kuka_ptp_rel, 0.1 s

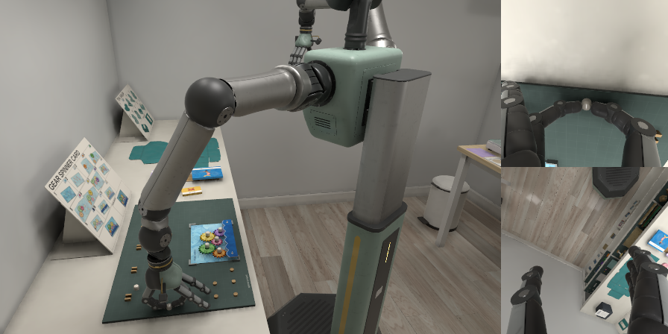R joints -33 147 29 78 -81 48 23, 557 -404 488, 0 0 -100, 0 100 0, 126, tips 0 -75 145, 23 74 147, 0 74 147, -23 74 147. L joints 50 104 -116 90 -28 12 -47, 107 674 13, -4 -5 -100, 57 82 -7, 11, tips 0 18 130, 23 -98 133, 0 -11 131, -23 -103 129. Torso joints 827. Base. Camera -521 987 744, 65 -63 -42, -69 -72 1

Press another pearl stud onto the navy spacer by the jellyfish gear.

L: PTP_REL {A1 0.01, A2 -0.03, A3 -0.02, A4 -0.06, A5 0.00, A6 0.04, A7 -0.01}
L: GRIP(0.0)
L: SET_thumb({thumb_x 0.0, thumb_y 0.9, thumb_z -1.8})
L: SET_index({index_x 0.0, index_y 0.8, index_z 0.9})
L: SET_middle({middle_x 0.0, middle_y 1.4, middle_z -2.6})
L: SET_ring({ring_x 0.0, ring_y 1.1, ring_z 1.7})
